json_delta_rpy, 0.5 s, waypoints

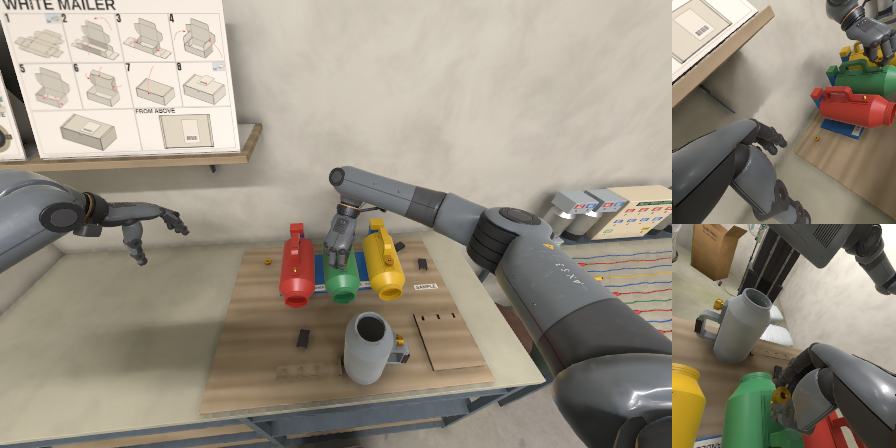R 557 -64 206, 0 -1 -100, -84 54 -1, 18, tips 16 28 123, 25 63 125, 6 61 124, -14 43 56. L 539 364 337, 0 1 -100, -91 42 0, 87, tips 17 5 123, 28 -98 125, 6 -99 125, -17 -99 121. Base. Head -5 41. Camera 134 -7 723, 75 -6 -66, -9 -100 0

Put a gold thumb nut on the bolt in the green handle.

{"right": {"position": {"x": -0.7, "y": 0.6, "z": -8.5}, "grip": 0.03, "thumb": {"thumb_x": 1.2, "thumb_y": 9.7, "thumb_z": -2.2}, "index": {"index_x": -0.9, "index_y": -7.3, "index_z": -2.0}, "middle": {"middle_x": 0.0, "middle_y": -3.7, "middle_z": -1.4}, "ring": {"ring_x": 0.1, "ring_y": -0.2, "ring_z": 0.2}}, "left": {"position": {"x": -0.2, "y": 0.0, "z": 0.1}, "thumb": {"thumb_x": 0.3, "thumb_y": 0.9, "thumb_z": 0.6}, "index": {"index_x": 0.1, "index_y": -0.5, "index_z": -0.1}, "middle": {"middle_x": 0.0, "middle_y": 0.2, "middle_z": 0.0}, "ring": {"ring_x": 0.2, "ring_y": -0.2, "ring_z": 0.0}}, "head": {"pan": 0.1, "tilt": 0.0}}
